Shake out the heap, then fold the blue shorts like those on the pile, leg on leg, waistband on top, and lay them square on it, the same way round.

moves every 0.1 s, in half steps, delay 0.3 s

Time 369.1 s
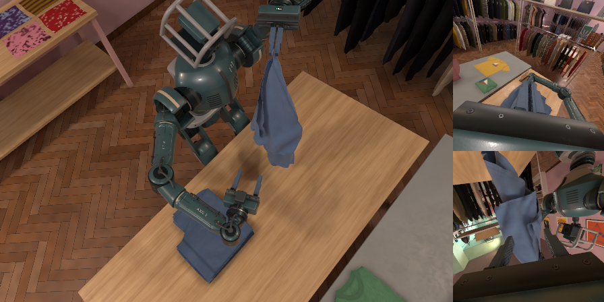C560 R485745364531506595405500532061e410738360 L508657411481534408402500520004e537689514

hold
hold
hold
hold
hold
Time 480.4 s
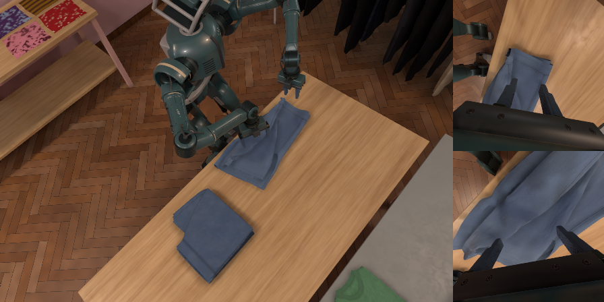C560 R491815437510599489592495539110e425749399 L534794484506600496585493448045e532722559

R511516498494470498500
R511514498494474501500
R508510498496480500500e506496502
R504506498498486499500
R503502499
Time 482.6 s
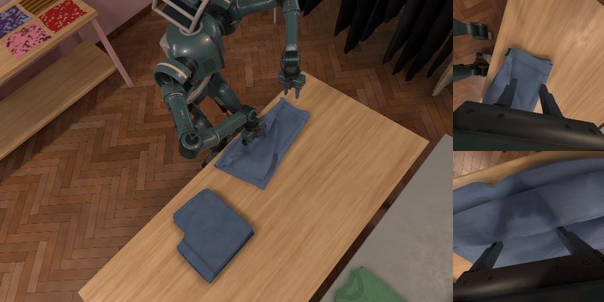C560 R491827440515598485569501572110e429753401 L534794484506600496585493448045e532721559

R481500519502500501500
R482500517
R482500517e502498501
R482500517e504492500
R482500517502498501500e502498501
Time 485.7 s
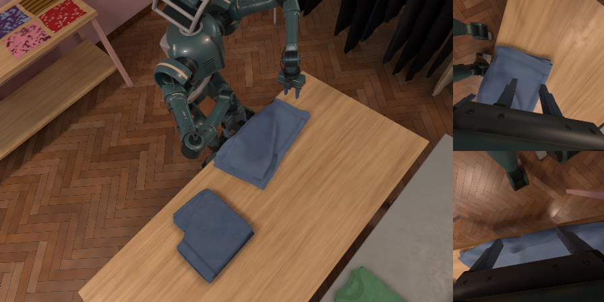C560 R466823463508599491569501572110e430755401 L534794484506600496585493448045e532721559

R520454480
R533456467502500504500
R543458456
R550462449502502501500e483474496
R553470444502500501500
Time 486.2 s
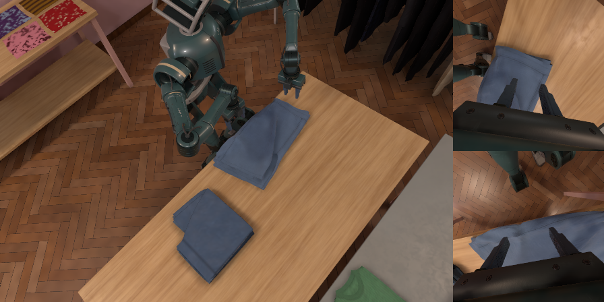C560 R469809461505600495569500572078e427748400 L534794484506600496585493448045e532722559

R554474442501500503467
R552480445501500503500
R550486451502500501500
R549490453502500501500
R547492452
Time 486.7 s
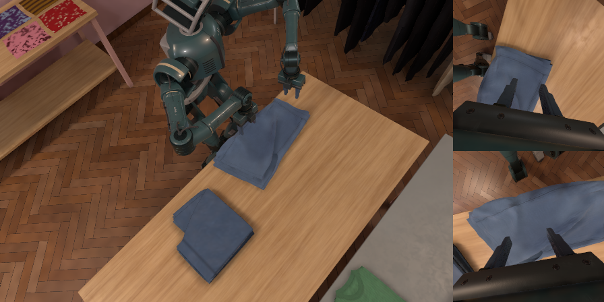C560 R483800446503600497569500572067e424743399 L534794484506600496585493448045e532722559

R547494452502500501500
R549494453
R552496453
R551496454499500502500e533492512
R544498457
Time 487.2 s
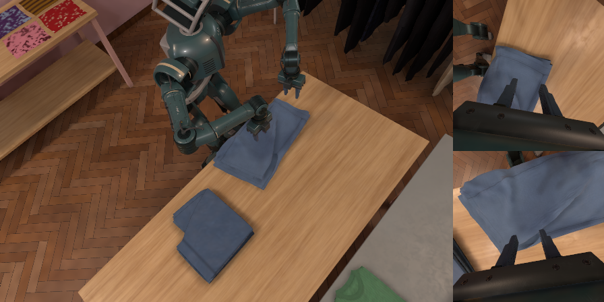C560 R496797432501600499569500572044e428742400 L534794484506600496585493448045e532721559

R539498461500500500500
R531500470
R522500481
R511500490
R504500498500500500500
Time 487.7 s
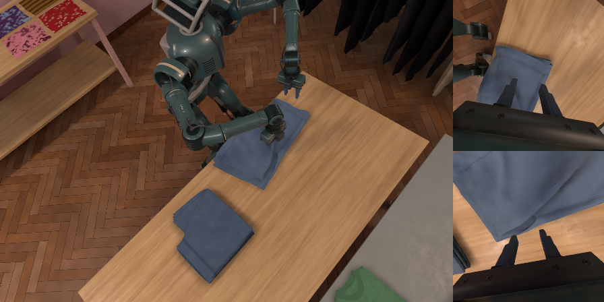C560 R509797420500600500569500572044e435742403 L534794484506600496585493448045e532721559

R500500500
hold
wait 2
R500502500500506500506
R503506499499512502500
R504512498499518502500
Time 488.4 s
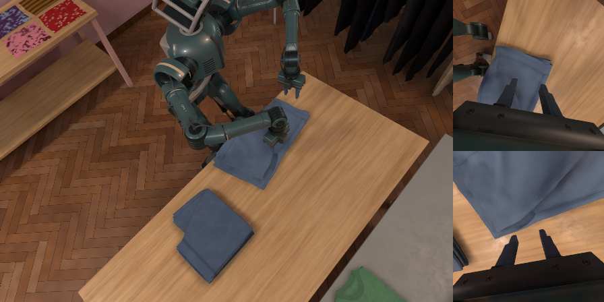C560 R511797419500600500569500572044e438742404 L534794484506600496585493448045e532721559

R504516498501524503500
R507518497500530504500
R507520497498534503500
R506522499498534503500
R507522497500536504500
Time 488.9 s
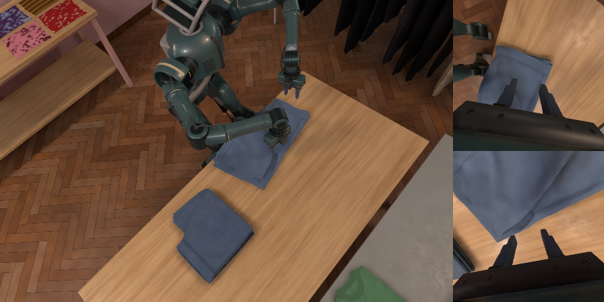C560 R512799418498600500578501562050e439743404 L534794484506600496585493448045e532721559

R507522497500536504500
R507522497498534503500
R507522497498534503500
R507520497501534503500
R508520498501534503500
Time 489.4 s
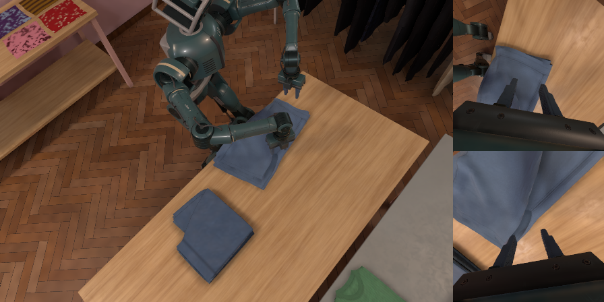C560 R514805418494600500594506532050e443745406 L534794484506600496585493448045e532721559

R508520498498536503500
R506522499498536503500
R506522499500534504500
R507522497500534504500
R507520497498534503500
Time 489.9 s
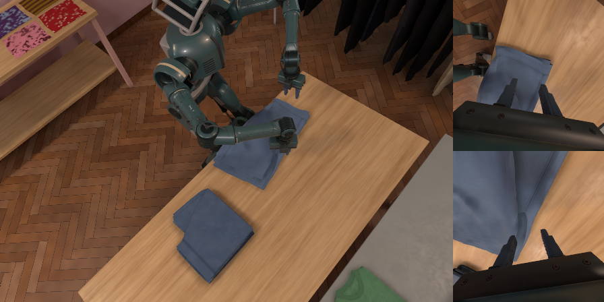C560 R516811417491600502600509499050e446748408 L534794484506600496585493448045e532721559

R506518499498530503500
R506516499501526503500
R504512500501520503500
R503508499499514502500
hold
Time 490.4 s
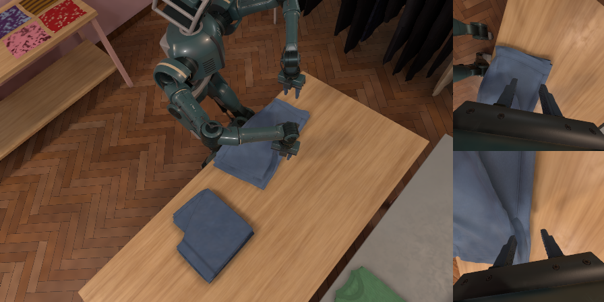C560 R517817416488599505594513467050e450751411 L534794484506600496585493448045e532721559

R501500498500502500500
R500500500
hold
hold
R500502500499500497500
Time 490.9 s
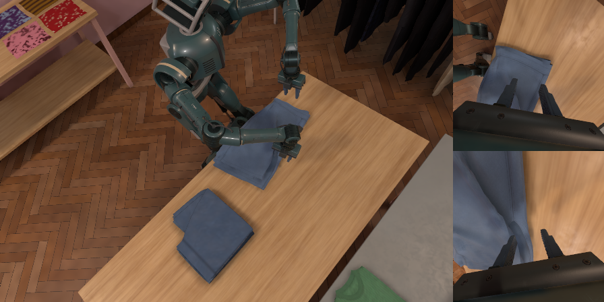C560 R518819416487599506589514457050e451752412 L534794484506600496585493448045e532721559

R499504502498500496500
R498508503498500496500
R497512505497500493500e491496492
R497516505495500492500
R498518503497500491500
